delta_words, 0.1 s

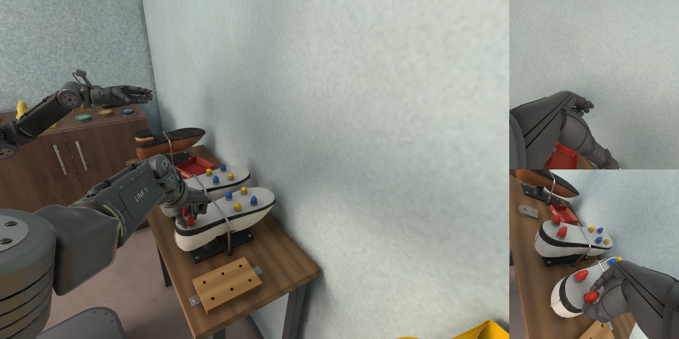R -140 457 499, -1 100 -2, 48 2 88, 11, tips 12 23 104, 13 56 106, 5 37 52, -9 36 47, -18 35 43. L -369 291 900, 93 9 -36, -36 -2 -93, 81, tips 13 10 103, 18 -89 104, 3 -89 105, -11 -90 102, -24 -88 86. Base. Camera 592, 2 53 85, 100 -3 0

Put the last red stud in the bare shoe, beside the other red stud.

R right 2 up 1 tipaway 1 ccw 31 open 2t500499500i500501500m500500500r500499500l500500500 L right 0 tipaway 0 B500500500
